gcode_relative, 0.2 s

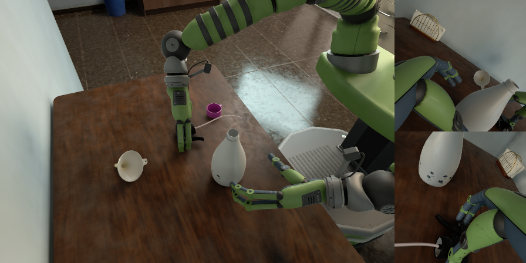R 774 -62 776, -1 -4 -100, 32 95 -4, 79, tips 15 -6 144, 23 87 144, 6 88 144. L 676 164 838, 32 -87 -38, -94 -34 0, 116, tips 15 25 142, 23 -106 143, 6 -106 144. Camera 924 433 1345, -24 -63 -73, -93 36 0

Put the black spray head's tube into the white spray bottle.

T1 G91 G1 X0.0 Y0.0 Z0.0 A0.0 B0.0 C0.0 S74.1
T1 M100 (thumb) 0.0 1.5 0.6
T1 M100 (index) -0.5 -1.3 0.0
T1 M100 (middle) 0.0 -5.4 0.1
T2 G91 G1 X0.0 Y0.0 Z0.0 A0.0 B0.0 C0.0 S115.7
